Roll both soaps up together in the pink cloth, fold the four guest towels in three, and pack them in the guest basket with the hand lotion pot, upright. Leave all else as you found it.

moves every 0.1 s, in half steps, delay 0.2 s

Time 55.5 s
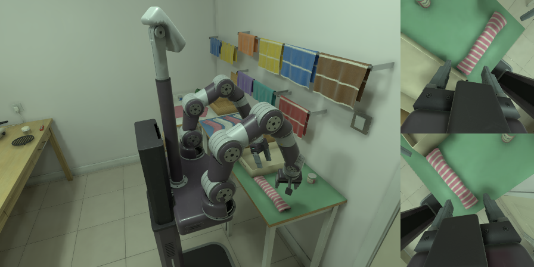C530 R593698453510592539597500477077e549587418 L578698501530592473432501426078e521588506

R514458478504532500500 L499458526499468497500
R512458477503532499500 L499460526499468497500
R514456478503532497500 L501458527498468495500
R513456480504532495504 L501458527500468496505
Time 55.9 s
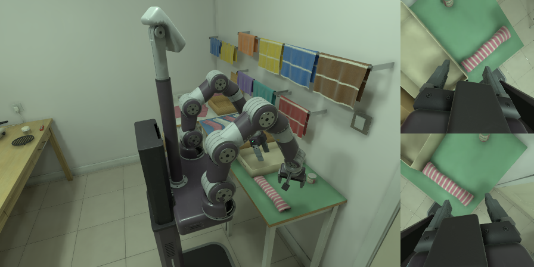C530 R596689449520590538589500454081e543581414 L578689506537591480452500412080e514582505

R515456480504532495500 L499458526500468496500
R513458480504532495500 L499458526501468494500
R514460478504532495500 L499458526501466494500
R514458478504532495504 L501458527500466496504
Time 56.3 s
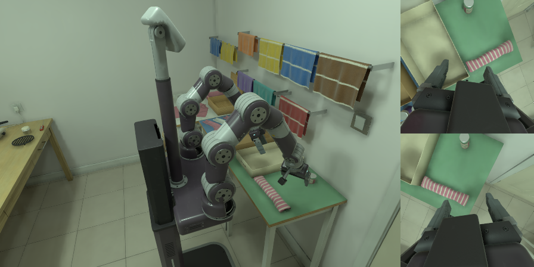C530 R599681445530589535577499436085e538577412 L579681511544589488471501404085e509578504

R516458479504532495500 L502460525500468496500
R518460479502532496500 L501462527500468496500
R516460479502532496500 L499460526500468496500
R515460480504532495504 L501460527501468494504
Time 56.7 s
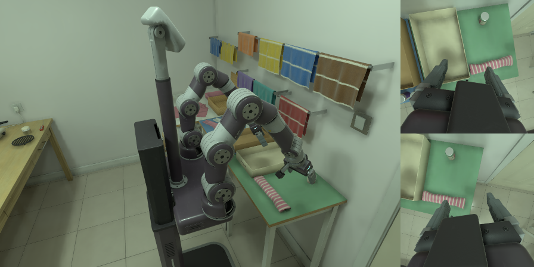C530 R602672440541586529560499420089e532573411 L579672517549587499496501400089e504573502

R513464481504530495500 L500464524501470494500
R512470483503526497500 L499470522500474496500
R511476485503520497500 L500478515499480497500
R507484490501514498500 L500484511501486498500
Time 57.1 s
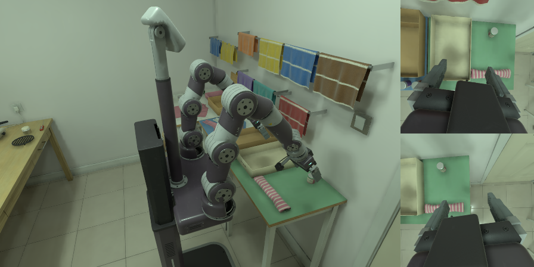C530 R606664436549585521540500408093e527569410 L580664523552585510519500402093e500570501

R502490495501508498500 L499490506501492498500
hold
hold
hold
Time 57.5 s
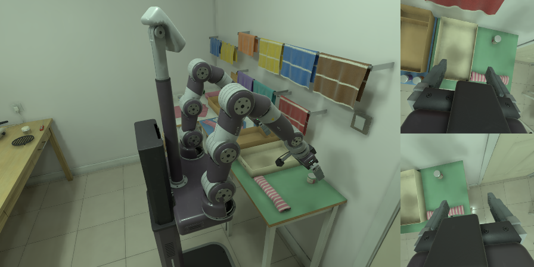C530 R608661434552584517530500405093e526568409 L580661525552584516529500404093e498569500

B500500499
B500499495
B500497489
L498498499 B500495482
B501494476
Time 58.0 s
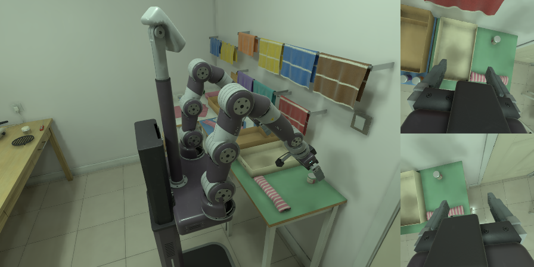C530 R608661433553584516528500404093e525568409 L581661524553584515528500404093e498569500

B501493470
B501492465
B500490459
B500489454
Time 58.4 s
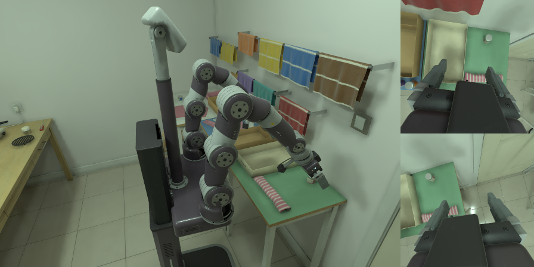C530 R608661420554584512521501402093e524568404 L588661514553584511521500402093e503569496

R497498497 B500487448
B501486443
B501485439
B501485435
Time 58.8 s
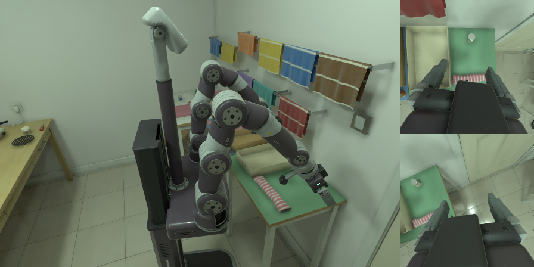C530 R603661394555584503505500400093e517568391 L599660490555584502505500400093e513569486

B500483430
B500482427
B501481424
B501481421
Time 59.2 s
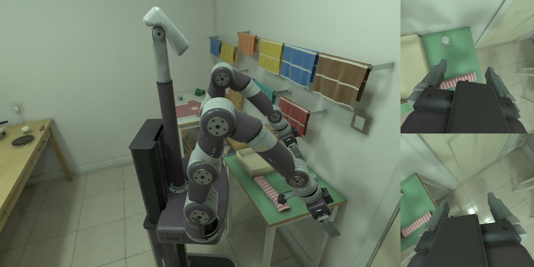C530 R593661364554584492484501401093e508568378 L608661459554584491484500401093e523569472

B500481419
B500480416
B500479414
B500479414
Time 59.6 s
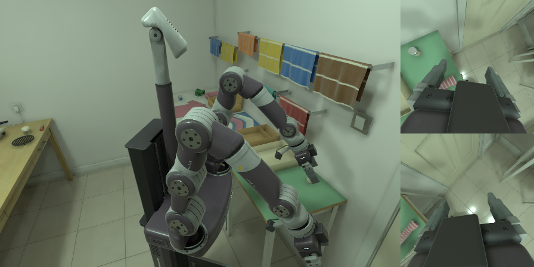C530 R576661336551584481464501407093e498568369 L610661425551584480464500407093e529569459

B501479414
B501479413
B500479412
B500479413
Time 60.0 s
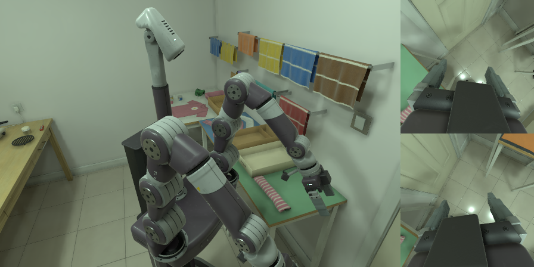C530 R547661307545584468442501419093e480568359 L603660385544584468442500419093e533569438

B500479414
B500480417
B501480419
B501481420
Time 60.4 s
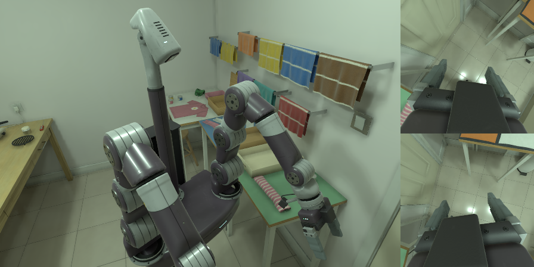C530 R511661287535584458423501436093e460568354 L585660347535584458423500436093e531569416

B500481422
B500482426
B501483430
B501484434
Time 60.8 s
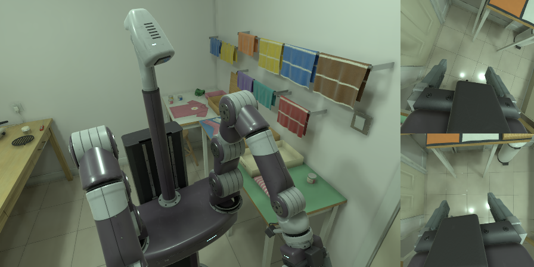C530 R476661276524584451410501456093e441568354 L562661318524584451410500456093e525569397

B500485437
B500486442
B501487446
B501488452
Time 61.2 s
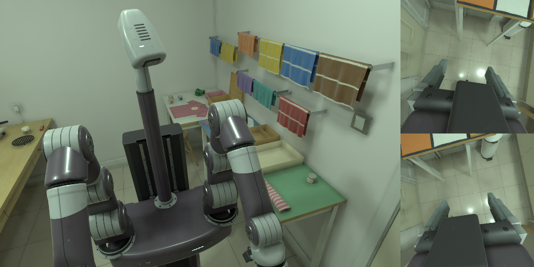C530 R445661274515584447403501475093e426568357 L538661298514584447403500475093e517569383

B501489457
B500491462
B500493468
B500494474
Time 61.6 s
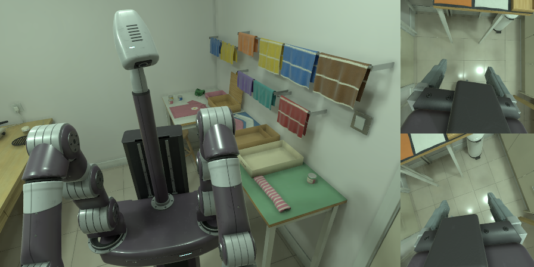C530 R423661276507584446401501488093e415568361 L518660287506584446401500488093e509569374

B501495480
B501496486
B500498493
hold
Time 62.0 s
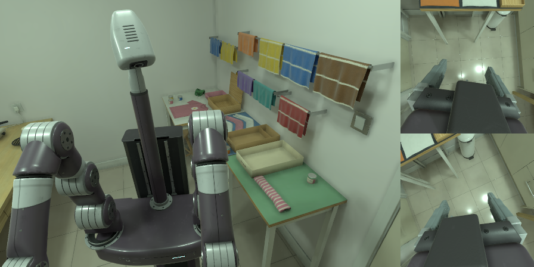C530 R412661279503583445400501495093e409568365 L507660283502584445400500495093e504569369

hold
hold
hold
hold
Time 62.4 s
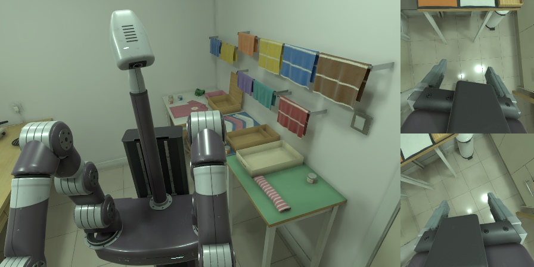C530 R411661279503584445400501496093e408568365 L506660283502584445400500496093e503569368

hold
B500500497
B500500492
B500500485
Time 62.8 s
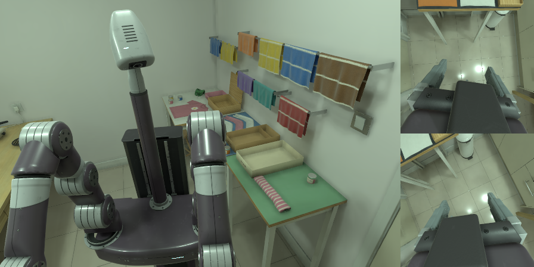C530 R411661279503584445400501496093e408568365 L506660283502584445400500496093e503569369

B500500478
B500500471
B500500465
B500500459
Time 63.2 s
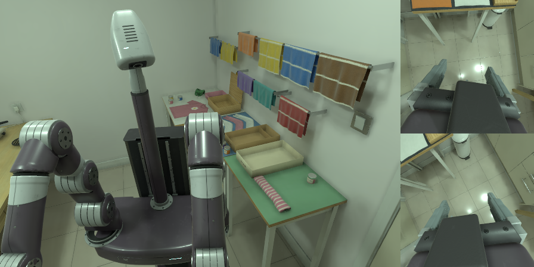C530 R405661282500584445400501501093e407568367 L500660280499584445400500501093e502569367

B500500453
B500500448
B500500443
B500500437
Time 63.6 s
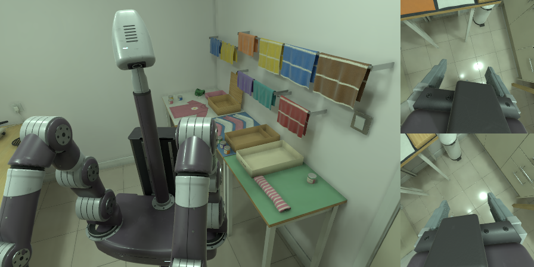C530 R390661289493584446401501514093e404568373 L485661275492584446401500514093e498569361

B500500432
B500500429
B500500425
B500500422
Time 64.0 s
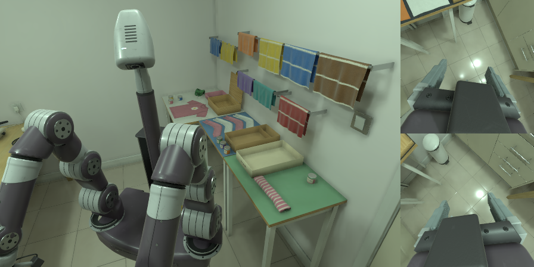C530 R371661303483584448405501533093e400568383 L461661272482584448405500533093e490569354

B500500419
B500500417
B500500415
B500500414
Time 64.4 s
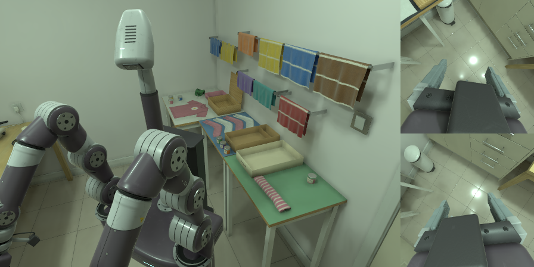C530 R349661329469584454417501556093e398568399 L428661274469584455417500556093e476569345

B500500414
B500500413
B500500414
B500500414
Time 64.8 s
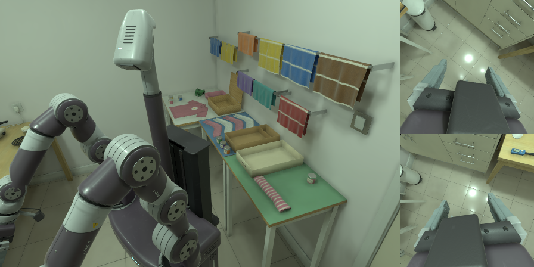C530 R336661354460584462432501573093e399568410 L401661284460584463432500573093e466569342

B500500416
B500500419
B500500420
B500500424
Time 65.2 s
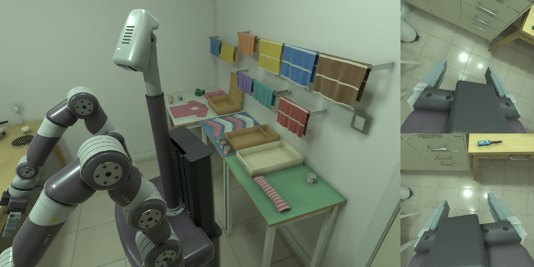C530 R329661385452584473453501588093e404568423 L374661301452584474453500588093e451569341

B500500427
B500500431
B500500435
B500500440
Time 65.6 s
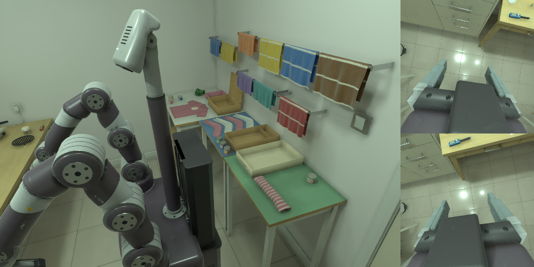C530 R330661417447584486476501597093e413568436 L353661324447584487476500597093e436569344

B500500445
B500500451
B500500456
B500500462
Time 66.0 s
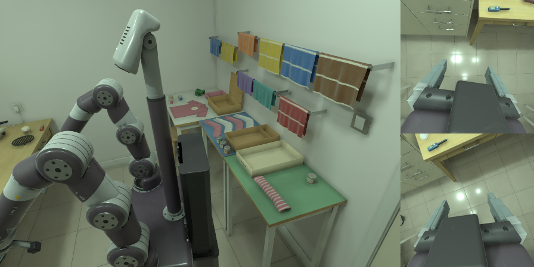C530 R334661435445584494491501600093e419568441 L343660340446584495491500600093e429569347

B500500469
B500500475
B500500481
B500500488
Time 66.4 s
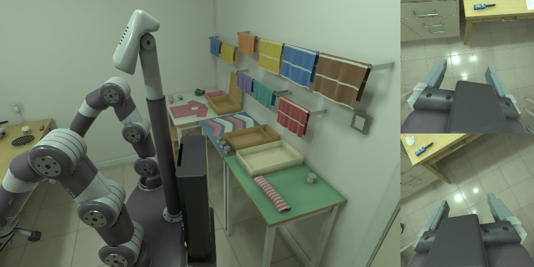C530 R339661449445584501502501600093e425568446 L337660353445584501502500600093e423569351

hold
hold
hold
B500500499
